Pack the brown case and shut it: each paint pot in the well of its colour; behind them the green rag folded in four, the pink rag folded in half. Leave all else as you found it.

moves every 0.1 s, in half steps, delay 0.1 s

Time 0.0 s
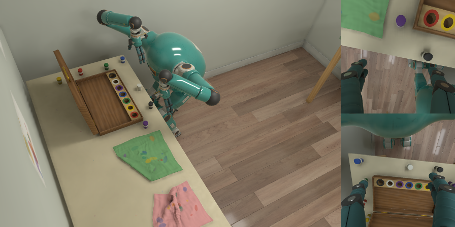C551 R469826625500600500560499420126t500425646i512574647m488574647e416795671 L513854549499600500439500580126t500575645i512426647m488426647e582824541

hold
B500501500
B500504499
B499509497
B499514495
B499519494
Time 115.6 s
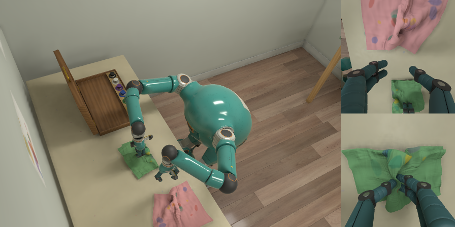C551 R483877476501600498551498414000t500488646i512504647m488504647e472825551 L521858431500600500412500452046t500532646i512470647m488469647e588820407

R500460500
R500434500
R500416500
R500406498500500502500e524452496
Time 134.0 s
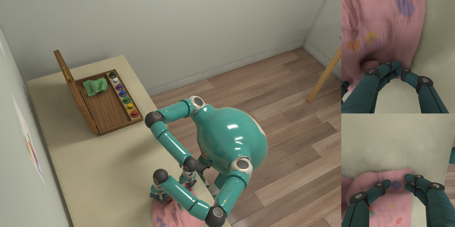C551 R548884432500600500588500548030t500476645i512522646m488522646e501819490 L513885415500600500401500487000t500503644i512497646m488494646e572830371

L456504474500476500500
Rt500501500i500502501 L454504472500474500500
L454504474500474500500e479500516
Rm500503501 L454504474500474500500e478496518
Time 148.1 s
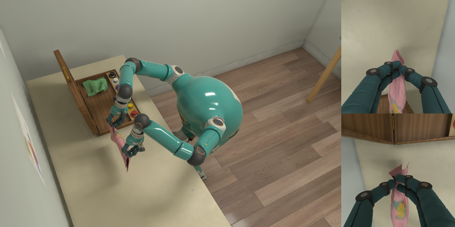C551 R449835496474596486584529545000t500486645i512503646m488503646e468804573 L473836452474596486416471454000t500511646i512498647m488498647e552812436

B497460501
B497460500
B498460500
B498460500
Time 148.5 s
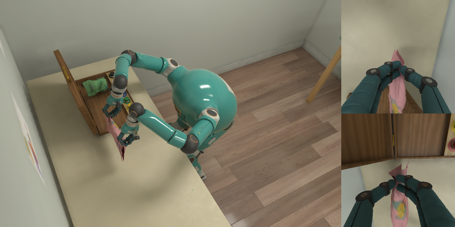C551 R441835514474596486584529545000t500486645i512503646m488503646e458804593 L464836470474596486416471454000t500511646i512498647m488498647e543812456

B498461500
B497461500
B497462501
B497463501
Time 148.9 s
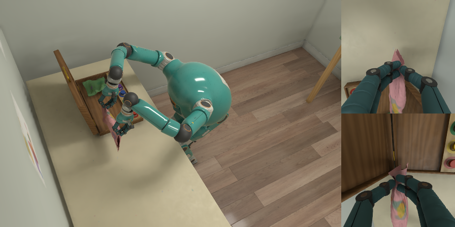C551 R435835528474596486584529545000t500486645i512503646m488503646e453804605 L458836483474596486416471454000t500511646i512498647m488498647e537812467

B498464500
B498464500
B498465500
B498467500
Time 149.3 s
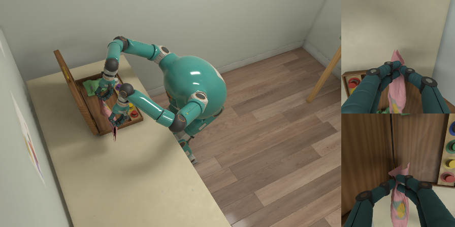C551 R428835542474596486584529545000t500486645i512503646m488503646e446804619 L451836497474596486416471454000t500511646i512498647m488498647e530812482

B498469500
B498470501
B498471501
B498473500
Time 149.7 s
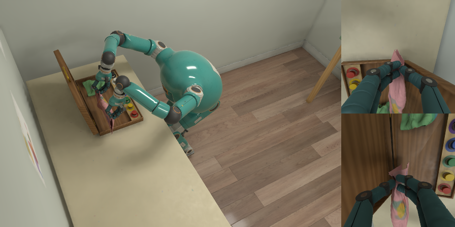C551 R422835554474596486584529546000t500486645i512503646m488503646e440804632 L446836510474596486416471454000t500511646i512498647m488498647e525812495

B498475500
B499477500
B499478500
L500500500 B499480500
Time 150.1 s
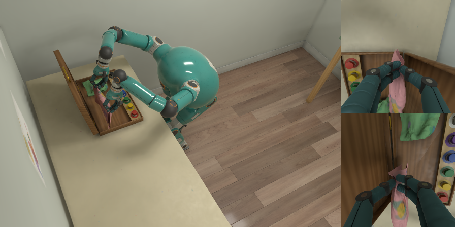C551 R418835564474596486584529546000t500486645i512503646m488503646e435804642 L441836519474596486416471454000t500511646i512498647m488498647e520812505

B499482500
B499485500
B499487500
B499489500
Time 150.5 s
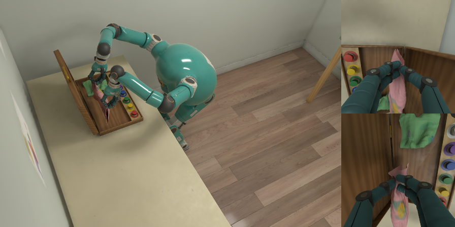C551 R414835571474596486584529546000t500486645i512503646m488503646e431804649 L438836526474596486416471454000t500511646i512498647m488498647e516812512

B499491500
B499493500
B500495500
hold
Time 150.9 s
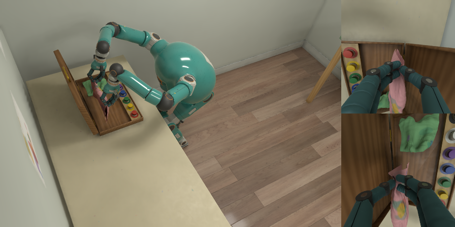C551 R413835574474596486584529546000t500486645i512503646m488503646e430804653 L436836530474596486416471454000t500511646i512498647m488498647e515812516

hold
hold
hold
hold
